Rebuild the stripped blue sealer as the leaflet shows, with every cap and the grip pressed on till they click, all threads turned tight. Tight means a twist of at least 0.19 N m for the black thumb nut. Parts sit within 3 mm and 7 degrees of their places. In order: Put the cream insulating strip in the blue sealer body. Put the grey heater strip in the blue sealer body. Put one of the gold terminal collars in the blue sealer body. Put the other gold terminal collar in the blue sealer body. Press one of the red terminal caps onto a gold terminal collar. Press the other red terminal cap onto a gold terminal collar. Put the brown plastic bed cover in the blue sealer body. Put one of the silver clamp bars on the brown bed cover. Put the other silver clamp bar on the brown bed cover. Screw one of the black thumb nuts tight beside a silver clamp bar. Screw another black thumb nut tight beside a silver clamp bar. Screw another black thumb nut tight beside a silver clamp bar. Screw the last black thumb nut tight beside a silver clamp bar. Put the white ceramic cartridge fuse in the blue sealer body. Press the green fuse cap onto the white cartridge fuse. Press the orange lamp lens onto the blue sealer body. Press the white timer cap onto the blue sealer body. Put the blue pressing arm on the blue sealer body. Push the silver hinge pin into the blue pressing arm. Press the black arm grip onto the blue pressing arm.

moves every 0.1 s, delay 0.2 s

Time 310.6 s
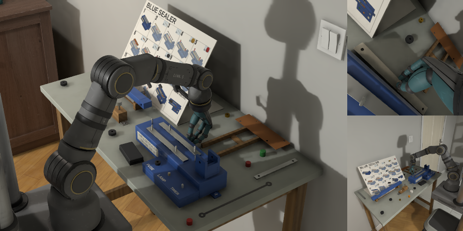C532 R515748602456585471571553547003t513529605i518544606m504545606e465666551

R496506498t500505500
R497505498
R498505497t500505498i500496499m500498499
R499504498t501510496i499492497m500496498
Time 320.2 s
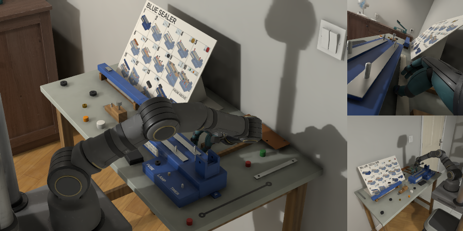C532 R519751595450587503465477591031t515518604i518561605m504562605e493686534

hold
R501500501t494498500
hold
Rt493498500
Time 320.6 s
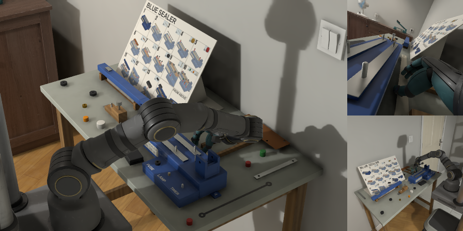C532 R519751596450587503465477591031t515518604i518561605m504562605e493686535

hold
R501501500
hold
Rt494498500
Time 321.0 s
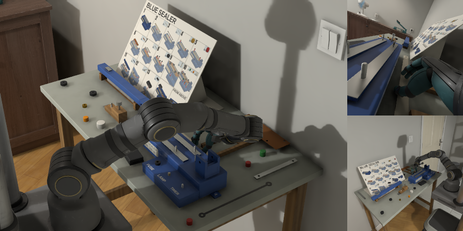C532 R519751596450587503465477591031t513518604i518561605m504562605e493686535

hold
R502501501t494497500
hold
R502501501
R502501501
Rt494497500
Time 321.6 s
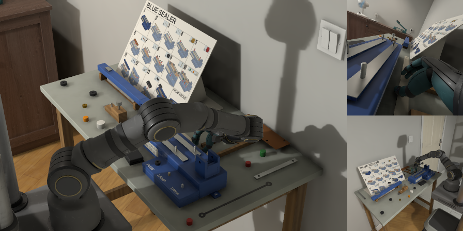C532 R519751596450587503465477591031t513518604i518561605m504562605e493686535

hold
Rt494497500
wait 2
R501496500t497503500i500496500m500496500
R501491500t499504500m500495500
R501488501500502499500t500505500i500496500
R500489501499504499500t501505500i500496500m500496500
R500491501498507498500t501503499i500499500m500499500
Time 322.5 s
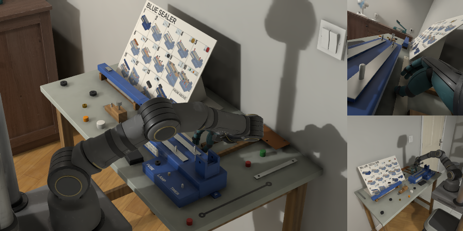C532 R520749596451587503466477591026t512520605i518558605m504558605e492685535

R500493502497510497500t501507498i500496499m500498499
R500494503496513496500t500501500i500499500m500499500
R500494504495516496500t500504499i500497499m500498499
R501493504495518495500t500508498i500495499m500497499
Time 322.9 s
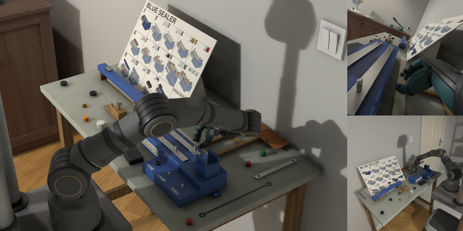C532 R520746597453588505471479594018t513524604i518555605m504556605e490682534

R501493504495519495500t500499500i500501500m500501500
R500493504495518494500t500502500i500499500m500499500
R500494505495517495500t500496501i500502501m500501501
R500495505496515495500t500503500i500498500m500499500
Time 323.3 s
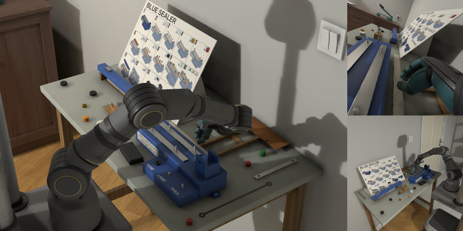C532 R520744598460591509493487599012t513529603i518552604m504554604e482672532

R500496505496514496500t500496501i500502501m500500501
R499496504496514496500
R499496504496514496500
R498497504496514496500
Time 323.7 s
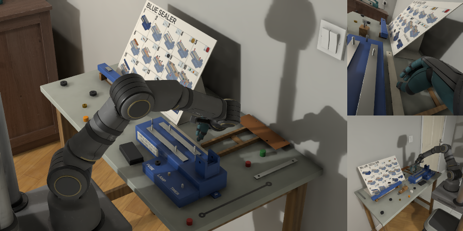C532 R520743600466594511508491599012t513528604i518552605m504554605e477668532

R498498505496513496500
R498498505496514496500
R498499505496514496500
R498499504496515495500
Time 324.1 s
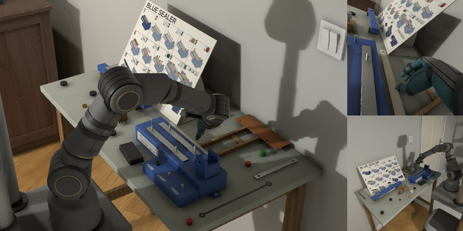C532 R520742602473596511526496597017t513525604i518554605m504554605e469663533

R497499505496516495500
R496499506495517495500
R496500506494518495500
R495501507494519494500
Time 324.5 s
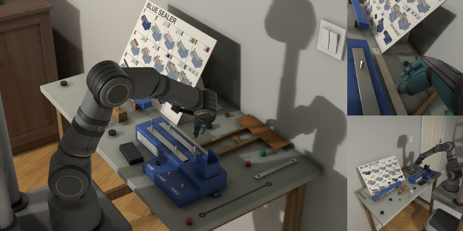C532 R519742603480597511540498591017t513525604i518554605m504554605e464660534

R495501507494520494500
R494501508494520494500
R494501508494520494500
R495500508495519494500
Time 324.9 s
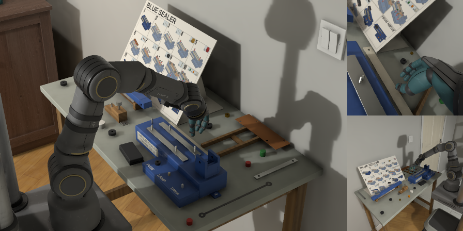C532 R518742606489599507562501578017t513524604i518554605m504554605e455658536

R495500508496518494500
R497500506497515495500
R498500505497511496500
R499500503498508498500
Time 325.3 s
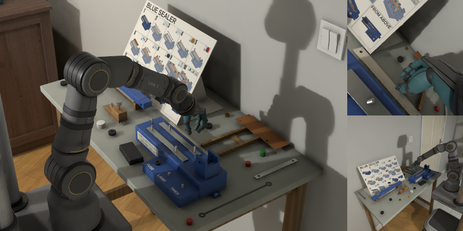C532 R516743608496600503576501565017t513524604i518554605m504554605e451657539

R500499502499505499500
hold
hold
hold
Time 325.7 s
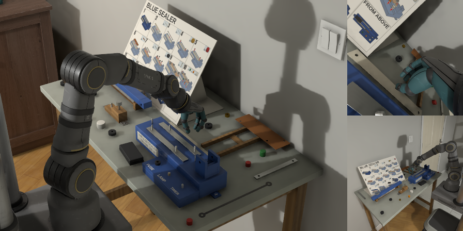C532 R515743609500600500583500556017t513524604i518554605m504554605e450657541

hold
R499510499
R498520498
R497523498
R498520498
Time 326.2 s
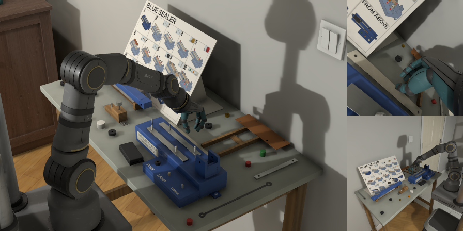C532 R515744609500600500583500556017t513524604i518554605m504554605e450658542

R498515498
R499512498
R499508499
hold
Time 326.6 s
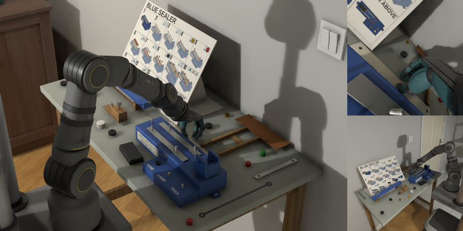C532 R514751609500600500583500556017t513524604i518554605m504554605e451658545

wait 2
Rt500502501i500497500
Rt500504501i500495500
Rt500504500i500499500
Rt500506500
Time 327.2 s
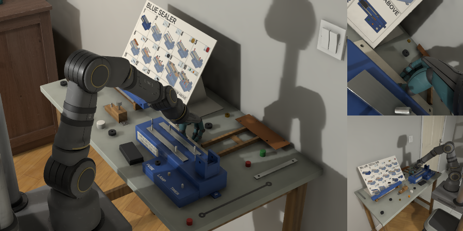C532 R514752609500600500583500556016t512525604i518554606m504554605e451659545

R501503499t501507499
hold
Rt501507499
hold
Rt501508498i500494499m500497499
Rt501508497i500493498
hold
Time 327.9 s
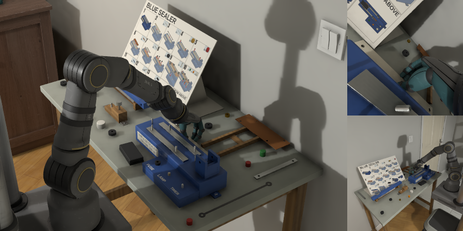C532 R514751609500600500583500556012t512529605i518554606m504555606e451658545

Rt501509497m500497499
Rt501511497i500495499
Rt501512496i500495498m500497499
hold
Rt502514495i499493498m500496499
hold
Rt502516494i499492497m500495498
R502502499t502517494i500491497
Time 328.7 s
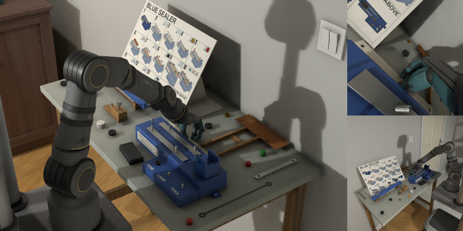C532 R514751609500600500583500556010t512529605i517551605m504553605e451658545

Rt502519493m500495498
R501500499i500490496
R501499499t502521492i499489496m500494498
R501498499
R501497500
R501495500
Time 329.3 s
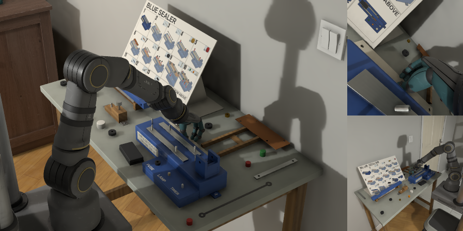C532 R514751608500600500583500556010t512529605i517551605m503554605e451658545

R501493500
R501492500
R501491500
R501490501
